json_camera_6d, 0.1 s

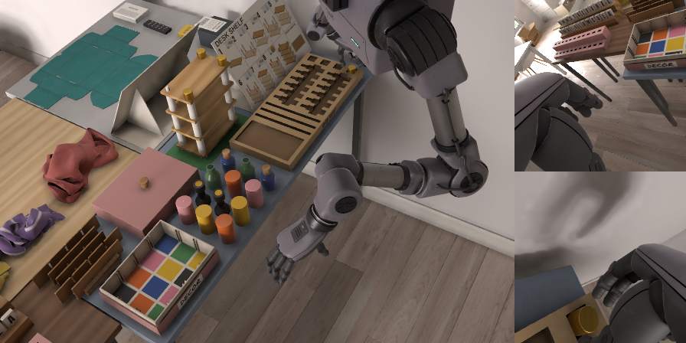R 350 -401 2068, 9 76 65, 99 -3 -10, 43, tips 15 18 124, 23 76 125, 5 76 125, -11 40 66, -27 38 59. L 93 194 1232, 18 69 71, 96 -28 3, 96, tips 15 12 123, 26 -105 124, 5 -106 125, -16 -106 122, -40 -102 103. Base. Camera 1377, -9 -66 -75
{"right": {"position": [0.350, -0.401, 2.068], "rotation": [0.061, -0.653, 0.755, 0.994, -0.025, -0.102], "gripper": 0.043, "thumb": [0.015, 0.018, 0.124], "index": [0.023, 0.076, 0.125], "middle": [0.005, 0.076, 0.125], "ring": [-0.011, 0.040, 0.066], "little": [-0.027, 0.038, 0.059]}, "left": {"position": [0.093, 0.194, 1.232], "rotation": [-0.219, -0.672, 0.707, 0.960, -0.279, 0.032], "gripper": 0.096, "thumb": [0.015, 0.012, 0.123], "index": [0.026, -0.105, 0.124], "middle": [0.005, -0.106, 0.125], "ring": [-0.016, -0.106, 0.122], "little": [-0.040, -0.102, 0.103]}, "base": [0.000, 0.000, 0.000]}

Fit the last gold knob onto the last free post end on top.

{"right": {"position": [0.350, -0.398, 2.071], "rotation": [0.060, -0.653, 0.755, 0.994, -0.026, -0.102], "gripper": 0.043, "thumb": [0.015, 0.018, 0.124], "index": [0.023, 0.076, 0.125], "middle": [0.005, 0.076, 0.125], "ring": [-0.011, 0.040, 0.066], "little": [-0.027, 0.038, 0.059]}, "left": {"position": [0.093, 0.194, 1.232], "rotation": [-0.219, -0.672, 0.707, 0.960, -0.279, 0.032], "gripper": 0.096, "thumb": [0.015, 0.012, 0.123], "index": [0.026, -0.105, 0.124], "middle": [0.005, -0.106, 0.125], "ring": [-0.016, -0.106, 0.122], "little": [-0.040, -0.102, 0.103]}, "base": [0.000, 0.000, 0.000]}
